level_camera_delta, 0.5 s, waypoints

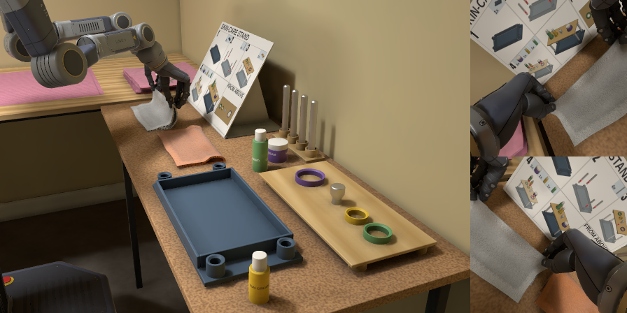R -187 448 1388, -3 100 -2, 81 4 59, 0, tips 15 37 125, 21 54 126, 3 52 127, -13 47 122, -27 48 109. L -266 449 1565, -4 100 -1, -98 -4 -21, 0, tips 15 -35 125, 20 -50 125, 3 -48 126, -13 -47 122, -28 -49 109. Base. Camera 521, 0 41 91, 100 1 0

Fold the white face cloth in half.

R511520506493499509499t501519493i499490497m501493497r500500500l500500500 L510519506498500511500t502481493i500509496m501505497r500500500l500500500 B500500500
